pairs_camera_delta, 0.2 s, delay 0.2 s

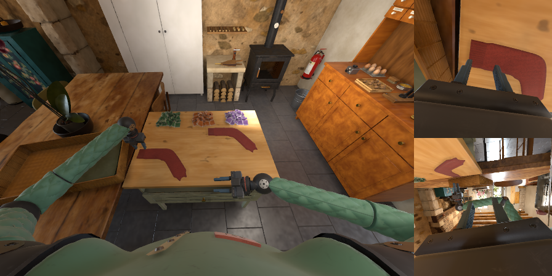R 45 223 672, -95 13 27, -4 85 -53, 40. L -437 61 930, 0 64 77, 100 -1 1, 48. Base. Head 0 50. Camera 1609, 0 -64 -77

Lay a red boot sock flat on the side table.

R: position x=-53 y=-10 z=+20 rotation rx=+5.3 ry=-1.2 rz=-13.6 | L: position x=-1 y=+4 z=+5 rotation rx=+0.1 ry=+0.0 rz=-0.1 | base forward=+0 left=+0 turn_left=+0.0
